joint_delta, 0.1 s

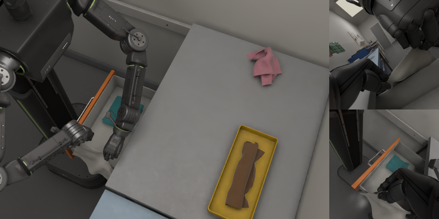R joints 51 65 -87 132 71 -65 -23, 266 -188 884, -15 -34 -93, -6 94 -34, 0, tips 11 30 105, 20 41 105, 6 42 105, -9 36 47, -18 35 43. L joints 54 8 -94 76 101 -26 -43, 386 -188 849, -15 -34 -93, -6 94 -33, 0, tips 12 -30 106, 19 -42 105, 6 -42 106, -8 -36 47, -18 -35 43. Torso joints 794. Base. Camera 806 -534 2172, -20 42 -88, 91 41 -1

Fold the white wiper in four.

R496497498504488503507500t503515495i499496498m499495497r500500500l500500500 L500504500504500500501500t502485495i499506498m499507496r500500500l500501500 B500500500
